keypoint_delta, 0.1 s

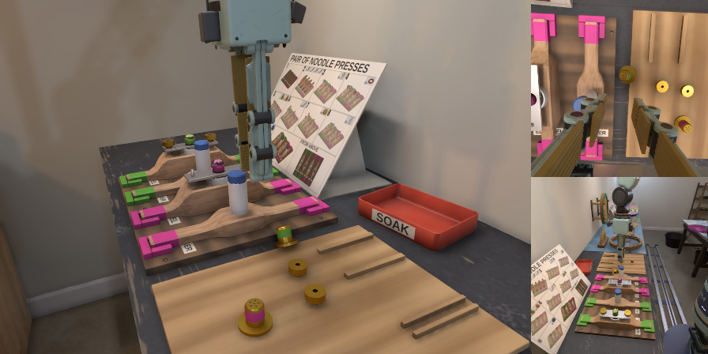R -22 186 538, 1 100 -1, 33 -2 -94, 41. Camera 329, -1 37 93, 100 3 0

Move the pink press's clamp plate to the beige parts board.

R477496543496498502500500504
